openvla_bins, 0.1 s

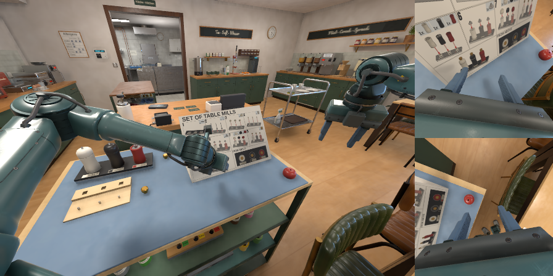R 413 5 445, 10 77 63, 83 29 -48, 62. L 32 96 512, 29 32 90, 91 21 -36, 69. Base. Camera 1310, 0 -86 -51

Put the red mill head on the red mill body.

128 128 128 128 128 128 145 128 128 128 128 128 128 161 128 128 121
